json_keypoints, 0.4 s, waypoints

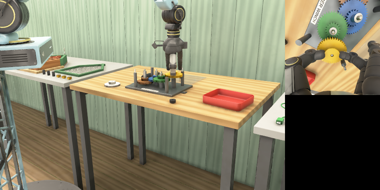R 736 137 87, 1 4 -100, 33 94 4, 34, tips 0 -31 158, 30 105 172, 0 27 160, -30 107 171. Base. Camera 354 -1092 387, 17 94 -30, 98 -19 -3
{"arm": {"points": [734.7, 132.8, 207.0, 727.2, 111.6, 86.0, 745.1, 162.7, 88.1], "thumb": [0.0, -30.9, 157.6], "index": [30.3, 104.9, 171.6], "middle": [0.0, 26.6, 159.5], "ring": [-30.3, 107.4, 170.6]}, "base": [0.0, 0.0, 0.000]}

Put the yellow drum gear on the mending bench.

{"arm": {"points": [738.1, 130.6, 253.0, 733.0, 116.5, 132.3, 745.9, 153.6, 133.8], "thumb": [0.0, -26.2, 156.6], "index": [30.3, 99.6, 174.8], "middle": [0.0, 19.1, 156.6], "ring": [-30.3, 100.1, 174.3]}, "base": [0.1, 0.0, 0.000]}
